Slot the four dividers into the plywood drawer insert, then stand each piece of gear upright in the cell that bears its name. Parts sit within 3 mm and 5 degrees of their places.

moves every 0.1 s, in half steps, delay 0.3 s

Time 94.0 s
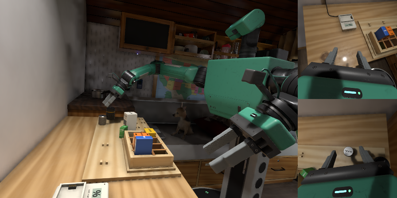C509 R439553482445579473456500590071e513485576 L536541328431571512517500599060e626576339

hold
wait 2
R497522497
R493548495500500503500
R492562494e480510475
R492564494e478512474
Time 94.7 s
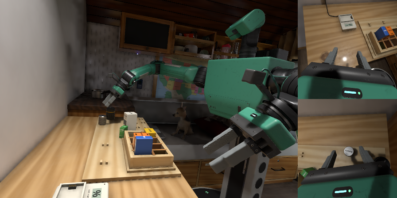C509 R439553481445579473456500590071e513485575 L536541328431571512517500599060e626576339

R493554495
R495540497
R497518497
hold
R503498500
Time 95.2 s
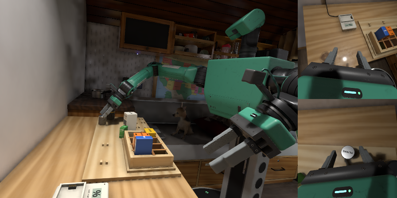C509 R437570480444579473456500590071e509489571 L535541328431571512517500599060e626576339

R503498503500500500462
R501498502
hold
hold
hold
hold
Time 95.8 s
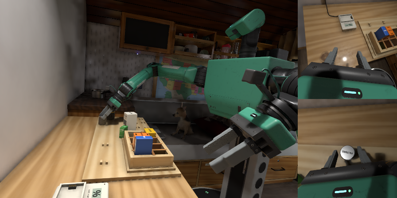C509 R436572480444579473456500590050e508490570 L536541328431571512517500599060e626576339

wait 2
R507466496500498500500
R515436490500496500500
R534426469500490500500e505472503
R556430449500482500500e499472493
R569436436501478502500e497474490
R572442433500478500500e494474487
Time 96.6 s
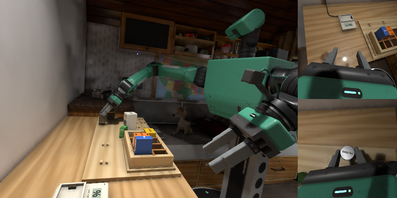C509 R438565479445579472455500589044e509489571 L535541328431571512517500599060e626576339

R573444435500478500500e492476484
R573442435500476500500e491474479
R575444433500476500500e487474472
R575450433499476498500e487472472
R578466431499476498500e482474463
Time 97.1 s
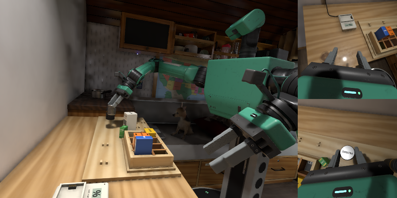C509 R455548462451579462439500579044e509481569 L536541328431571512517500599060e626576339

R581484428498476501500e477478454
R584500426498474501500
R584512426500474500500
R584518426500474500500e468496430
R582518427500474500500e470494426
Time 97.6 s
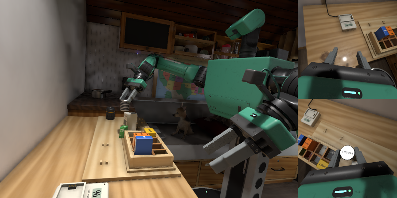C509 R476538443461579452422500563044e505474560 L536541328431571512517500599060e626576339

R584516429499474498500e473498424
R584520429499474498500e474506421
R576532435500476500500e475514419
R566548445500480500500e477528425
R542558466500486500500e482540447
